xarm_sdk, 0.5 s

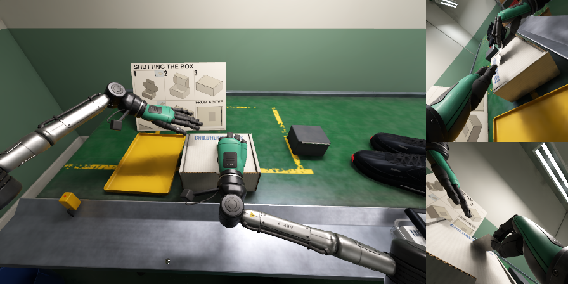R 539 -25 146, 85 -9 -52, 52 4 85, 0, tips 16 42 123, 21 53 125, 5 52 125, -12 49 120, -28 50 110. L 618 163 113, 17 -20 -97, -8 97 -22, 29, tips 55 -104 74, 27 -143 97, 4 -154 102, -17 -142 102, -40 -123 85. Base. Head 2 35. Camera 139 3 513, 75 3 -66, 3 -100 0
right.set_servo_cartesian([538.9, -25.3, 145.6, 121.1, 4.9, 86.8])
right.set_gripper_position(0)
right.move_thumb(15.8, 41.9, 123.3)
right.move_index(21.1, 52.6, 125.1)
right.move_middle(4.7, 52.2, 124.9)
right.move_ring(-12.0, 48.8, 120.4)
right.move_little(-27.5, 49.9, 109.5)
left.set_servo_cartesian([617.9, 163.0, 113.0, -167.4, 8.5, -173.3])
left.set_gripper_position(260)
left.move_thumb(55.5, -104.0, 74.4)
left.move_index(26.7, -143.0, 96.7)
left.move_middle(4.2, -153.7, 101.9)
left.move_ring(-16.9, -141.7, 101.6)
left.move_little(-39.9, -122.6, 85.0)
base.move(0.0, 0.0, 0.0)
head.move(2.0, 35.0)

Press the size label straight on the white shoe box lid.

right.set_servo_cartesian([531.4, -25.4, 125.0, 121.2, 4.9, 86.8])
right.move_thumb(17.2, 55.1, 117.9)
right.move_index(20.5, 45.2, 122.2)
right.move_middle(4.9, 46.5, 122.0)
right.move_ring(-11.9, 49.1, 120.3)
right.move_little(-27.4, 50.3, 109.5)
left.set_servo_cartesian([623.7, 152.6, 105.5, -167.7, 9.0, -173.7])
left.set_gripper_position(262)
left.move_thumb(55.3, -103.9, 74.9)
left.move_index(26.8, -143.1, 97.3)
left.move_middle(4.2, -153.9, 101.8)
left.move_ring(-17.2, -144.8, 97.5)
left.move_little(-40.0, -122.4, 85.1)
base.move(-0.1, 0.0, 0.0)
